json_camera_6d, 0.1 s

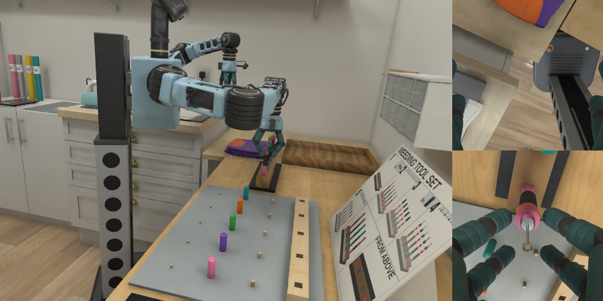R 143 4 1107, -7 95 29, 100 6 3, 24, tips 19 -20 131, 19 20 131, -19 19 131, -19 -19 131. L 5 -280 1478, -7 95 29, 21 30 -93, 112, tips 19 66 131, 19 -66 131, -19 -66 131, -19 66 131. Base. Camera 466, 6 -95 -29
{"right": {"position": [0.143, 0.004, 1.107], "rotation": [-0.009, -0.294, 0.956, 0.998, 0.062, 0.029], "gripper": 0.024, "thumb": [0.019, -0.020, 0.131], "index": [0.019, 0.020, 0.131], "middle": [-0.019, 0.019, 0.131], "ring": [-0.019, -0.019, 0.131]}, "left": {"position": [0.005, -0.280, 1.478], "rotation": [0.976, 0.002, 0.217, 0.207, 0.301, -0.931], "gripper": 0.112, "thumb": [0.019, 0.066, 0.131], "index": [0.019, -0.066, 0.131], "middle": [-0.019, -0.066, 0.131], "ring": [-0.019, 0.066, 0.131]}, "base": [0.000, 0.000, 0.000]}

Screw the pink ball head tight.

{"right": {"position": [0.155, 0.004, 1.111], "rotation": [-0.642, -0.264, 0.720, 0.764, -0.138, 0.631], "gripper": 0.025, "thumb": [0.019, -0.021, 0.131], "index": [0.019, 0.020, 0.131], "middle": [-0.019, 0.020, 0.131], "ring": [-0.019, -0.020, 0.131]}, "left": {"position": [0.005, -0.280, 1.478], "rotation": [0.976, 0.002, 0.217, 0.207, 0.301, -0.931], "gripper": 0.112, "thumb": [0.019, 0.066, 0.131], "index": [0.019, -0.066, 0.131], "middle": [-0.019, -0.066, 0.131], "ring": [-0.019, 0.066, 0.131]}, "base": [0.000, 0.000, 0.000]}
